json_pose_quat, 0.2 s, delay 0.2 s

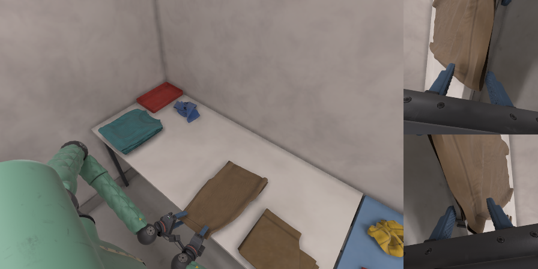R 461 56 9, 87 17 -46, 47 1 88, 57. L 447 185 9, 87 -18 -46, -47 0 -88, 57. Base. Camera 169 -190 1124, 51 45 -73, 66 -75 0
{"right": {"position": [0.461, 0.056, 0.009], "rotation": [0.310, 0.571, 0.638, 0.414], "gripper": 0.057}, "left": {"position": [0.447, 0.185, 0.009], "rotation": [0.309, -0.571, 0.636, -0.417], "gripper": 0.057}, "base": [0.000, 0.000, 0.000]}

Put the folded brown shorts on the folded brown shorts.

{"right": {"position": [0.461, 0.056, 0.010], "rotation": [0.310, 0.571, 0.638, 0.413], "gripper": 0.043}, "left": {"rotation": [0.308, -0.572, 0.636, -0.417], "gripper": 0.043}}
